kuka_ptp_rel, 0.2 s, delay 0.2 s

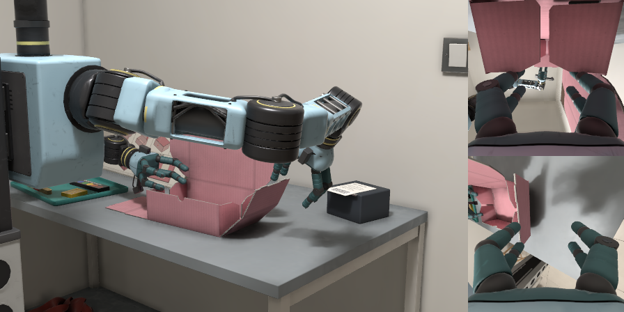R joints 68 71 -68 91 -67 77 -82, 496 -297 139, 8 54 -84, 15 -84 -53, 75, tips 19 -46 131, 19 46 131, -19 46 131, -19 -46 131. L joints 28 48 -43 91 -48 57 1, 477 92 98, 8 -97 -22, 100 8 0, 66, tips 18 43 132, 19 -39 131, -19 -43 131, -19 43 131. Torso joints 647. Base. Camera -595 -1122 485, 72 67 -20, 68 -73 0

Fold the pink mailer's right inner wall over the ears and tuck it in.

R: PTP_REL {A1 -0.03, A2 -1.29, A3 -2.23, A4 -1.58, A5 0.01, A6 -1.69, A7 -1.73}
L: PTP_REL {A1 0.03, A2 -0.05, A3 -0.02, A4 -0.09, A5 -0.01, A6 0.04, A7 -0.03}
L: GRIP(70.3)
